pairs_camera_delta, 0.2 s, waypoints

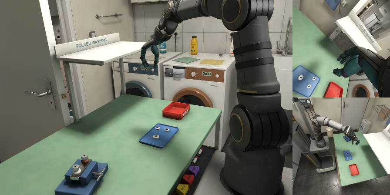R 17 -129 908, 6 93 36, -81 -16 56, 27, tips 12 20 105, 20 59 105, 5 59 105. Base. Camera 512, -6 -93 -36

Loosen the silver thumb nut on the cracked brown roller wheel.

position x=-60 y=+40 z=-24 rotation rx=+0.0 ry=+0.7 rz=+0.3 grip=+1 thumb thumb_x=+0 thumb_y=+0 thumb_z=+0 index index_x=+0 index_y=+0 index_z=+0 middle middle_x=+0 middle_y=+0 middle_z=+0 | base forward=+0 left=+0 turn_left=+0.0
